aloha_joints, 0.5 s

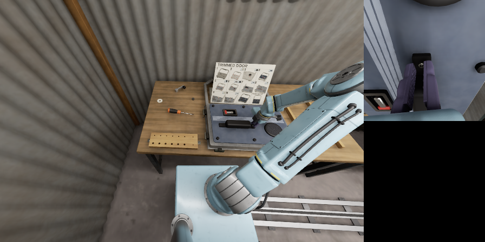R joints 57 42 27 115 -45 36 -112, 429 -275 102, 0 0 -100, -99 -14 0, 13. Torso joints 565. Base. Head 0 55. Camera 12 185 741, 57 0 -82, 0 -100 0
[0.989, 0.729, 0.468, 2.013, -0.782, 0.626, -1.949, 0.18, 0.565, 0.000, 0.000, 0.000, 0.000, 0.961]

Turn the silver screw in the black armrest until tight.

[1.152, 0.829, 0.707, 1.998, -1.098, 0.764, -2.728, 0.18, 0.564, 0.000, 0.000, 0.000, 0.000, 0.961]
